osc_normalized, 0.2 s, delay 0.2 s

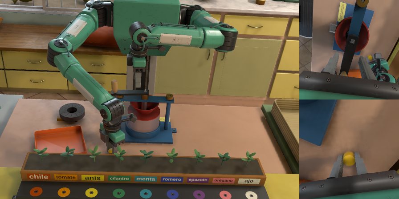R 731 -132 794, 0 0 -100, 79 61 0, 28. L 569 -39 1037, -1 1 -100, 100 6 -1, 50. Base. Camera 1823 -74 1791, -83 6 -56, 3 100 6

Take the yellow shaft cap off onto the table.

[0.000, 0.002, 0.000, 0.000, 0.000, 0.000, 1.00, -0.001, -0.003, -0.014, 0.010, 0.003, -0.014, 0.10, 0.000, 0.000, 0.000]
